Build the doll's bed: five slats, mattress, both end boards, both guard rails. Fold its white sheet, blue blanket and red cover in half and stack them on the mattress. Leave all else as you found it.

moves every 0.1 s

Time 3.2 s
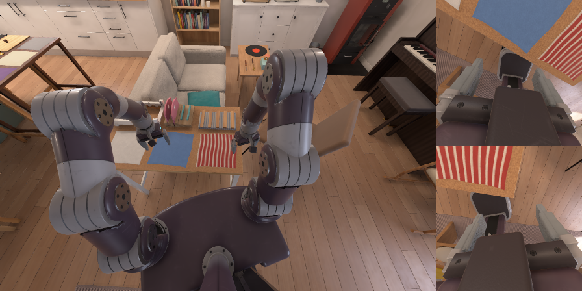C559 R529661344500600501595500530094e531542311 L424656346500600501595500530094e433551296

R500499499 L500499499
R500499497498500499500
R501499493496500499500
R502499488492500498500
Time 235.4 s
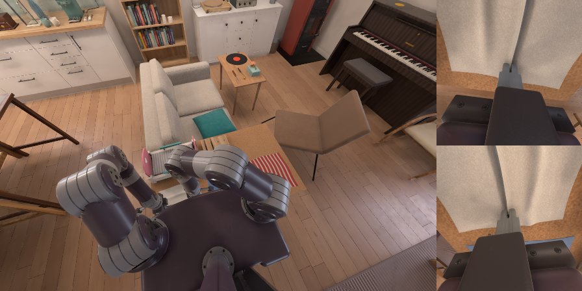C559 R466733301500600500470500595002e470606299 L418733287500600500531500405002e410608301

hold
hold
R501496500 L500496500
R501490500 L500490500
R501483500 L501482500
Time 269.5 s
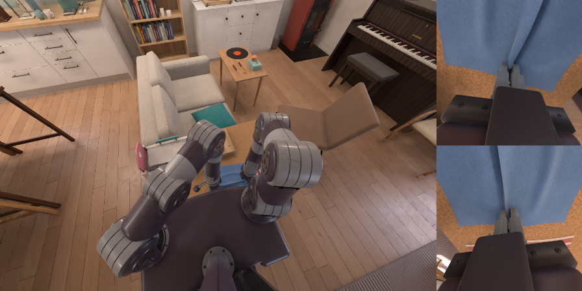C559 R539714322502600500465500594007e537587318 L490714310500600501535501406008e489587308

R499501499500500501495
hold
R500502500500500500500
hold
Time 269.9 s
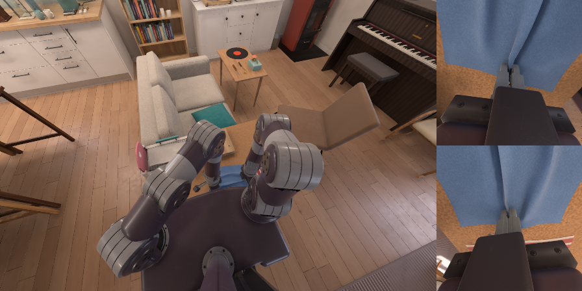C559 R538714322502600500466500594003e537587317 L490714310500600501535501406008e489587308

hold
R500501500
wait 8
R500502500
hold
R500501500
hold
hold
hold
hold
R500502500
hold
R500501500
hold
hold
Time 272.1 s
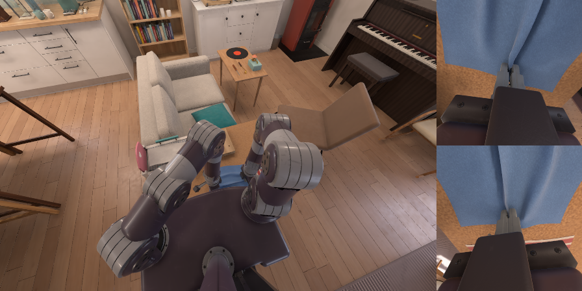C559 R539714322502600500466500594003e537587317 L490714310500600501535501406008e489587308

hold
hold
R500502500
hold
R500501500 L499503499
hold
L499502499
hold
hold
hold
R500502500
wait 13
L500500500
hold
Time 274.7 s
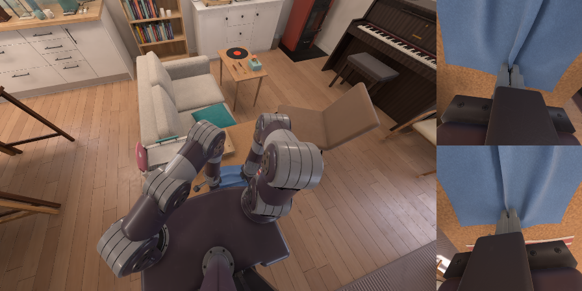C559 R539714322502600500466501594003e537587317 L490714310500600500535501406007e489587308

L499500500500500500495
hold
L500500499
hold
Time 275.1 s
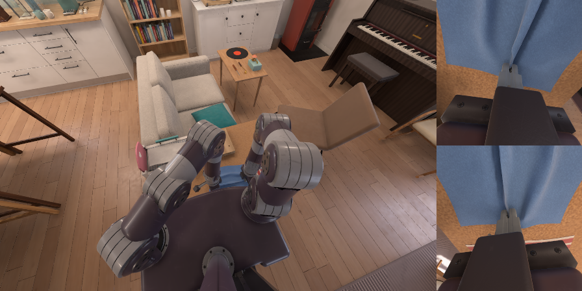C559 R539714322502600500466501594003e537587317 L490714310500600501535501406003e489587308

hold
hold
L499500500500500500510
L499500500500500500509
hold
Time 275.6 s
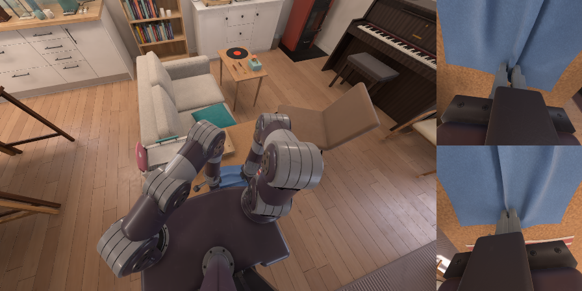C559 R539714322502600500466501594003e537587317 L490714310500600501535501406012e489587308

hold
L500500499500500500494
L500500499500500500494
hold
